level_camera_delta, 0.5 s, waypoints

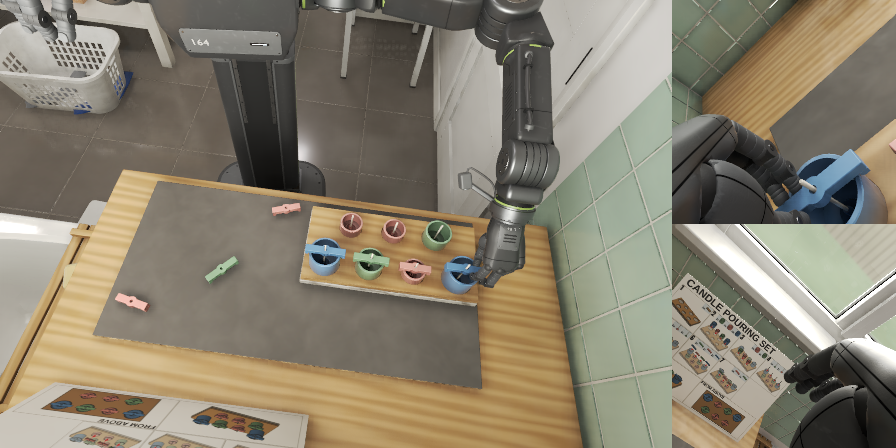R -192 206 324, -5 99 -10, -21 -11 -97, 81, tips 13 -10 103, 18 89 104, 3 90 105, -11 90 102, -24 88 86. L 288 618 260, 0 100 0, 10 0 99, 10, tips 12 -28 105, 20 -51 105, 5 -52 105, -9 -35 48, -18 -35 44. Base. Camera 713, 5 87 48, 100 -6 0

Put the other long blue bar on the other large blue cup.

R500500500 L497480500500500500511t500506500i500496500m500495500r500501502l500501502 B500500500
